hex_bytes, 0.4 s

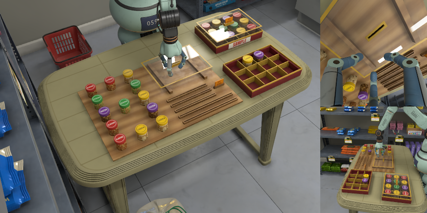R -9 953 1117, 1 100 1, 76 0 -65, 56, tips 0 -36 147, 31 18 146, -31 18 146. Base. Camera 1048, -5 73 68, 100 6 0

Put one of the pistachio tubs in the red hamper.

4255777F980A7F36F19A6800800800800800800800800800800800800
